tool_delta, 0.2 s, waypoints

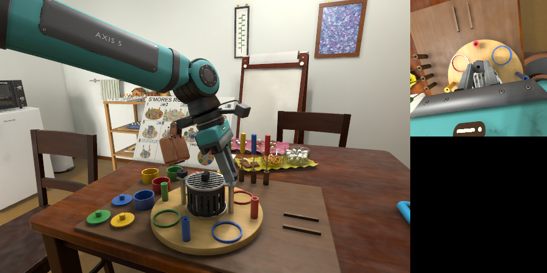R 53 226 487, 34 94 -11, -33 0 -94, 25. Camera 359, -1 27 96, 100 3 0

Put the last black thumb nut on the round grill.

R498499505500500499492
